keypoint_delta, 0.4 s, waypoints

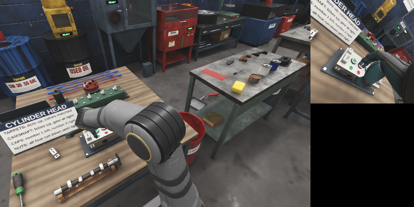R -271 546 436, -1 100 1, -35 -1 94, 39, tips 12 14 104, 20 65 105, 5 66 105. Base. Camera 696, 0 65 76, 100 0 0

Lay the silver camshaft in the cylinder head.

R508567362511499503488500491t500500500i500500500m500500500 B500500500
